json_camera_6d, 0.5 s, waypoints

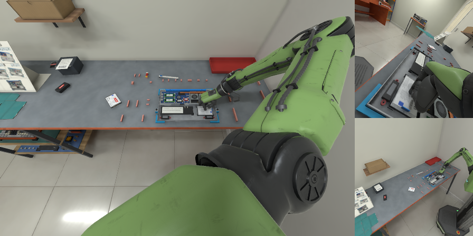R 161 -54 717, -4 55 83, -100 -2 -3, 0, tips 21 43 80, 18 42 122, 6 44 74, -10 40 66. Base. Camera 605, 0 -52 -86
{"arm": {"position": [0.161, -0.054, 0.717], "rotation": [-0.004, 0.833, -0.553, -0.999, -0.024, -0.029], "gripper": 0.000, "thumb": [0.021, 0.043, 0.080], "index": [0.018, 0.042, 0.122], "middle": [0.006, 0.044, 0.074], "ring": [-0.010, 0.040, 0.066]}, "base": [0.000, 0.000, 0.000]}

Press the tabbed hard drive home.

{"arm": {"position": [0.168, -0.065, 0.698], "rotation": [-0.009, 0.836, -0.549, -0.999, -0.027, -0.024], "gripper": 0.000, "thumb": [0.021, 0.044, 0.080], "index": [0.016, 0.053, 0.126], "middle": [0.006, 0.044, 0.074], "ring": [-0.010, 0.040, 0.067]}, "base": [0.000, 0.000, -0.001]}
